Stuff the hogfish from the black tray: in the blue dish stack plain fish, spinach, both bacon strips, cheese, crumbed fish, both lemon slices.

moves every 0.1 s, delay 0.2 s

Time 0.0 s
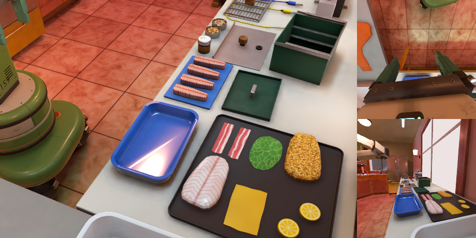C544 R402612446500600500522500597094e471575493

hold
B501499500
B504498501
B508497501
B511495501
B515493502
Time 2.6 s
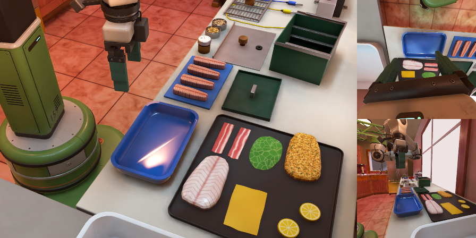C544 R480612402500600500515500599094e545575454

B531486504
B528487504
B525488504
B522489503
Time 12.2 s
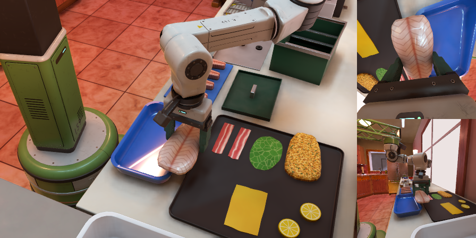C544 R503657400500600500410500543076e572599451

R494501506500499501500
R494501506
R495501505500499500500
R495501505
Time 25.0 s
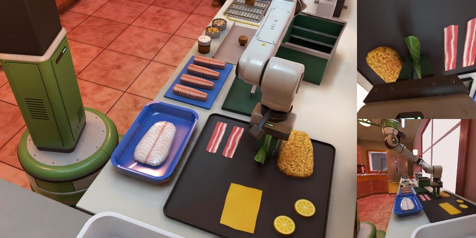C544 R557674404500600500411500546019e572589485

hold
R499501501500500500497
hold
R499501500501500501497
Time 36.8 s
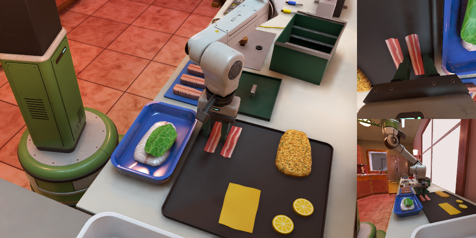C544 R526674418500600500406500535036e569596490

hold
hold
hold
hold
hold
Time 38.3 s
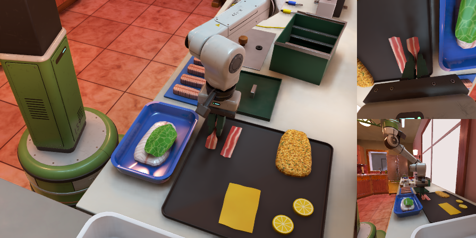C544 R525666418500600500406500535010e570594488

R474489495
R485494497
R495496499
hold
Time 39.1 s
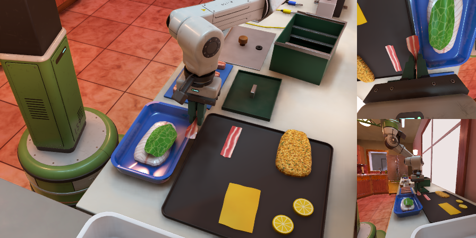C544 R513657415500600500406499535010e569595481

R474503496
R461504494
R453505493500501499500e476523468
R452509493
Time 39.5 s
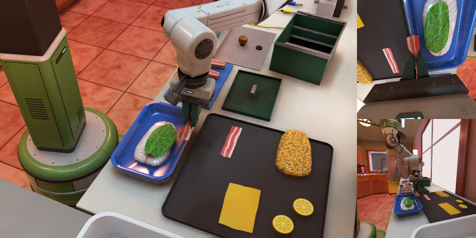C544 R505658414499600500406499535010e564600473

R458514495
R474518497
R489517498
R497512499
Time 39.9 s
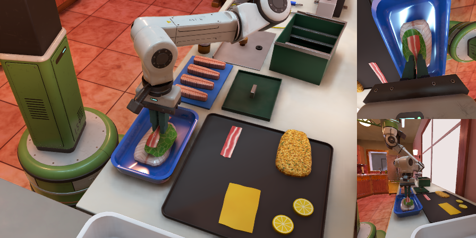C544 R487663412500600500407500536010e554608463

R500506500
hold
R500500500
hold
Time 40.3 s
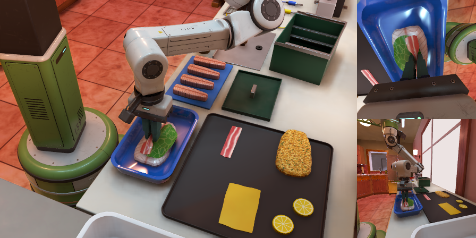C544 R485668411500600500407500536010e553609463

hold
hold
R500500500500500500523
hold
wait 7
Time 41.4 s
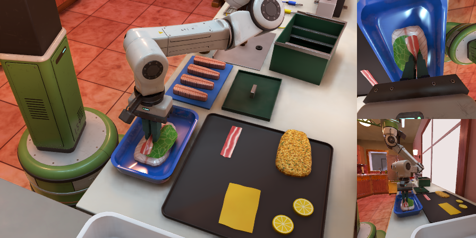C544 R485668411500600500407500536018e553609463

hold
R502495500
R506484501
R515477501500501500505
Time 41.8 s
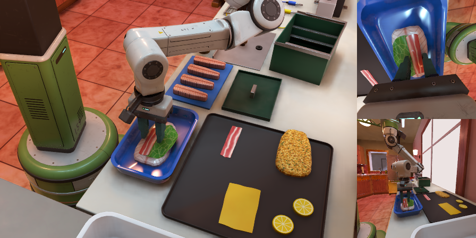C544 R486667411500600500407500536033e553609463

R532481501
R546489502
R551495503e524480533
R552497503e521481534
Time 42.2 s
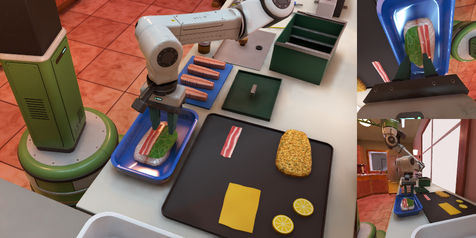C544 R498659412500600500407500536033e562601469

R552498502
R552499503500501500500
R552499503
R547503502
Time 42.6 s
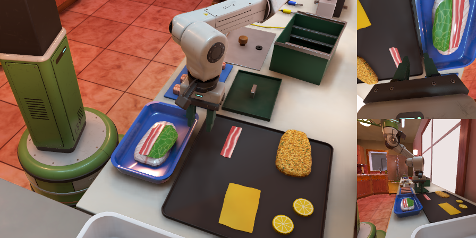C544 R521659413500600500407500537038e570593483

R533511501
R519515501
R508511501
R502505500
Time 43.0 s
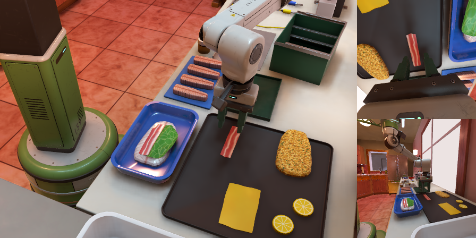C544 R536663414500600500407500537038e573588490

hold
hold
R500508499
R499517499
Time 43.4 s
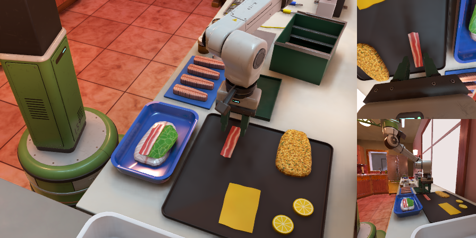C544 R537664414500600500407500537038e573589490

R499519499
R500516499500501500500
R500513500
R500509500
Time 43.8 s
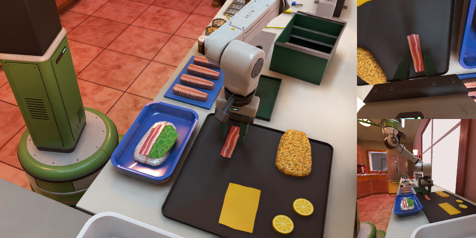C544 R537671413500600500407500538038e571592489

R500504500
hold
hold
R500500500500500500472
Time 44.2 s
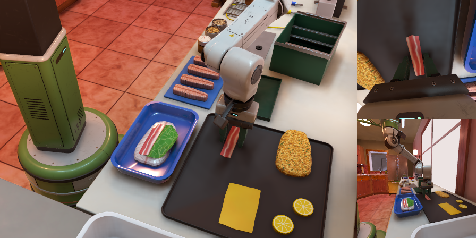C544 R537674413500600500408500538038e570593489

Re498504502
hold
hold
hold
hold
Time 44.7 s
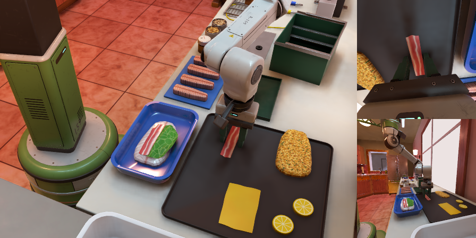C544 R537674413500600500408500538032e570594489

hold
hold
hold
hold
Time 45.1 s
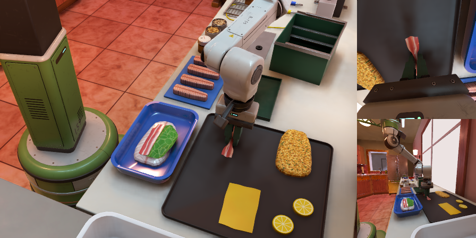C544 R537674413500600500408500538010e570594489

R499495500
R499486500
R493477500
R483472499
R475474498
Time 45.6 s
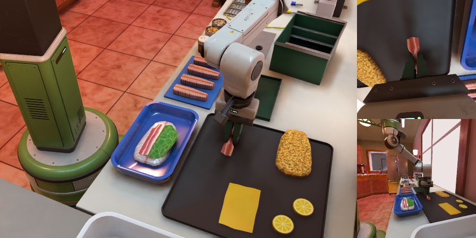C544 R536668413500600500407500538010e571592489

R471481498
R476489499
R487493499
R495496500
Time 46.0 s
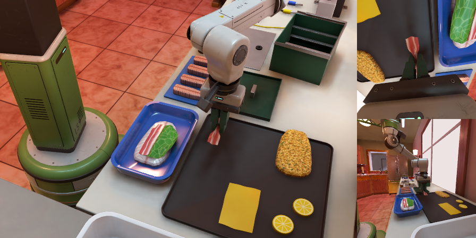C544 R525660412500600500408500538010e571592484

hold
hold
hold
R498500499
R489500499
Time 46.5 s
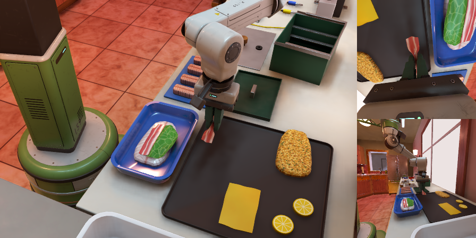C544 R523659412500600500408500538010e571592483

R478500498
R466500497500499500500
R457500497
R452500497500499500500
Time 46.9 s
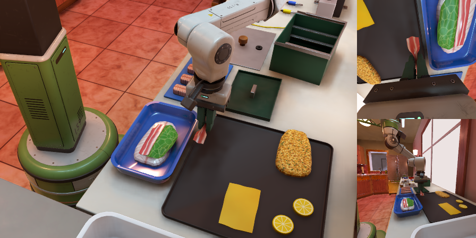C544 R515659412500600500407500538010e568595478

R453501497e478521472
R457506497e477521476
R465511497
R478514498500499500500
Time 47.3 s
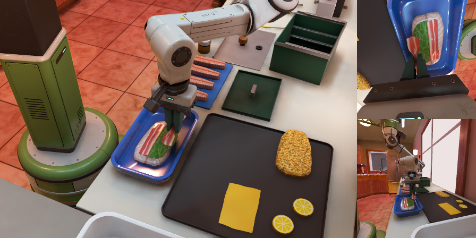C544 R495660410500600500407500537010e559604466

R492515499
R498511500
R500506500
hold
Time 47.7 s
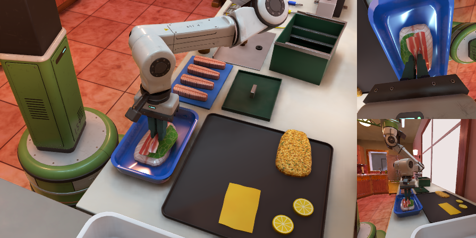C544 R489666410500600500407500536010e555607463

hold
hold
R500500500500500500523
hold
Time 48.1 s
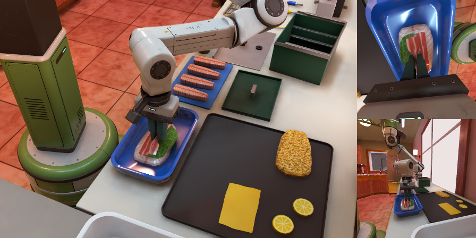C544 R489667410500600500407500536010e555607464

hold
hold
hold
hold
hold
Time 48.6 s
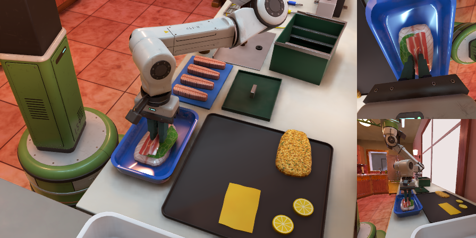C544 R489667410500600500407500536023e555607464

hold
R500499500
R502490498
R506479494500500500540
R517478484500499500540
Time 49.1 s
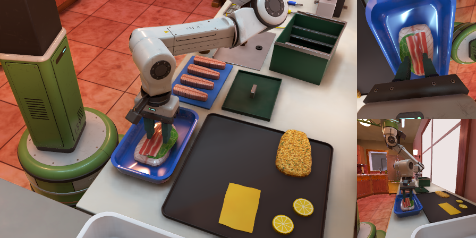C544 R489666410500600500407500536033e556607463

R529486472500499500540
R536493464500499500540
R538497462500499500540e507488493
R539499462500499500540
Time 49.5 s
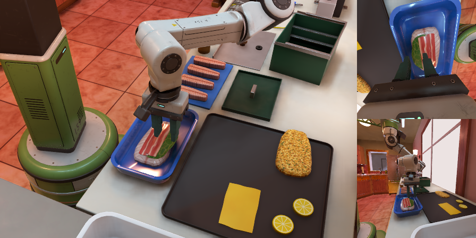C544 R498659401500600500406500535036e559601460

R539499462500499500537
R539499462
R538499463499499500500
R538500463
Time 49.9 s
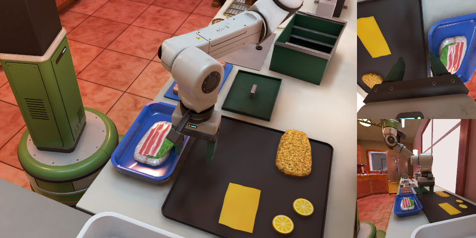C544 R517658382500600501406500533074e561595455

R538501463
R531507469
R521515479499499500500
R511515490
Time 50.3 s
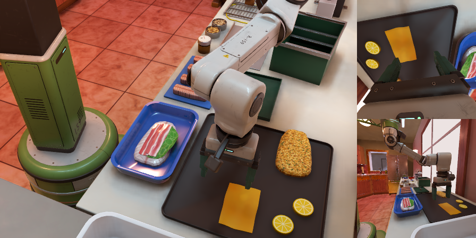C544 R532659368500600500406500533087e560590447

R504508497
R500503500
hold
hold
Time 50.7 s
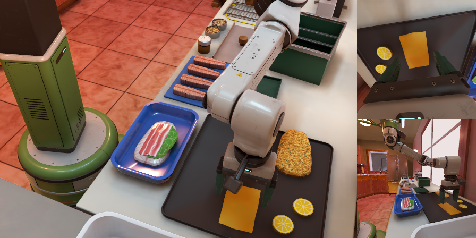C544 R536664364500600500405500532087e559591446

R500508500
R501517500
R501519500
R501516500
